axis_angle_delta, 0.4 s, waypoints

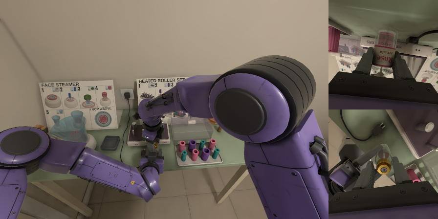R 489 -41 116, 0 1 -100, 82 -57 0, 42. L 485 -42 57, 85 -22 -47, 25 97 0, 45. Base. Camera 134 -17 617, 75 -15 -64, -20 -98 0

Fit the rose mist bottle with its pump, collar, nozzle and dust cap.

right position: 0.0 -0.1 0.0; rotation: 0.00 0.00 1.00 42.7
left position: 0.0 0.0 0.0; gripper: 3.5
base: 0.0 0.0 0.0
